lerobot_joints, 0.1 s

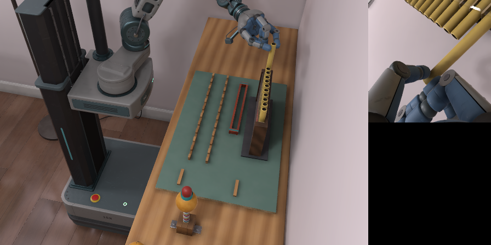R joints -78 56 23 102 70 -3 -56, 613 31 1128, 64 -75 -15, 76 65 2, 12, tips 0 -12 157, -23 0 94, 0 20 159, 17 0 122. Torso joints 535. Base. Camera 552 -1054 1877, -14 67 -73, 98 21 1
{"j1.pos": -77.8, "j2.pos": 55.9, "j3.pos": 22.9, "j4.pos": 102.1, "j5.pos": 70.0, "j6.pos": -3.5, "j7.pos": -55.8, "grip.pos": 8, "thumb_x.pos": 0.0, "thumb_y.pos": -11.8, "thumb_z.pos": 157.4, "index_x.pos": -22.8, "index_y.pos": 0.0, "index_z.pos": 94.0, "middle_x.pos": 0.0, "middle_y.pos": 19.5, "middle_z.pos": 159.2, "ring_x.pos": 17.2, "ring_y.pos": 0.0, "ring_z.pos": 122.2, "t1.pos": 534.6, "forward.pos": 0.0, "left.pos": 0.0, "turn_left.pos": 0.0}

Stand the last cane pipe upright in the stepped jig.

{"j1.pos": -75.8, "j2.pos": 51.7, "j3.pos": 33.9, "j4.pos": 95.9, "j5.pos": 77.5, "j6.pos": 0.6, "j7.pos": -49.7, "grip.pos": 0, "thumb_x.pos": 0.0, "thumb_y.pos": -4.5, "thumb_z.pos": 153.6, "index_x.pos": -23.2, "index_y.pos": 0.0, "index_z.pos": 97.9, "middle_x.pos": 0.0, "middle_y.pos": 6.7, "middle_z.pos": 153.4, "ring_x.pos": 24.3, "ring_y.pos": 0.0, "ring_z.pos": 109.2, "t1.pos": 534.6, "forward.pos": 0.0, "left.pos": 0.0, "turn_left.pos": 0.0}
